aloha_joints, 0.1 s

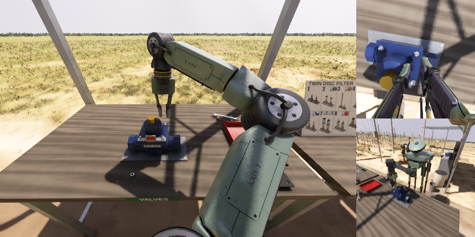R joints 47 118 -70 92 -57 106 45, 679 56 190, -4 3 -100, 16 -99 -4, 18. Torso joints 559. Base. Camera 244 -1 465, 81 -1 -58, -1 -100 0
[0.828, 2.058, -1.226, 1.600, -0.998, 1.857, 0.786, 0.15, 0.559, 0.000, 0.000, 0.000]

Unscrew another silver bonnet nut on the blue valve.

[0.829, 2.040, -1.279, 1.639, -1.032, 1.790, 0.948, 0.15, 0.558, 0.000, 0.000, 0.000]
